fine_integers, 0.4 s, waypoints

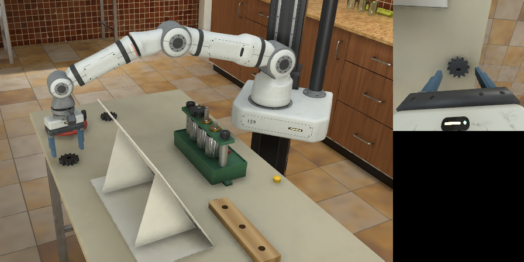R 542 -564 46, 0 0 -100, 81 -58 0, 80. Base. Camera 1589 195 776, -84 -26 -47, -32 95 4
54225,-56389,4635,-27896,-14380,37,8026,0,0,0

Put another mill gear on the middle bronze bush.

54238,-56378,1437,-27814,-14537,29,8026,19,0,-1
